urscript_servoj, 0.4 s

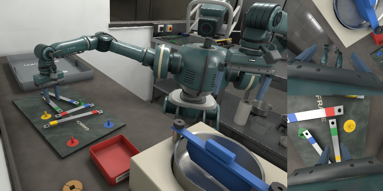R joints -23 107 12 62 -70 88 -85, 376 -657 59, 0 0 -100, 89 -46 0, 34. L joints 138 5 -123 58 -37 98 -138, 492 52 262, 0 0 -100, 0 -100 0, 110. Torso joints 265. Base. Camera 1045 -137 498, -88 -14 -46, -20 98 7
servoj([-0.3933, 1.8752, 0.2144, 1.0898, -1.2304, 1.5291, -1.4838]) # right
rq_move(176) # right
servoj([2.4103, 0.0929, -2.1382, 1.0140, -0.6506, 1.7078, -2.4067]) # left
rq_move(0) # left
set_torso([0.265])
set_base([0.000, 0.000, 0.0000])

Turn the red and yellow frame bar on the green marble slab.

servoj([-0.3549, 1.9103, 0.2641, 1.3118, -1.2347, 1.5445, -1.8584]) # right
rq_move(162) # right
set_base([0.000, 0.000, -0.0001])
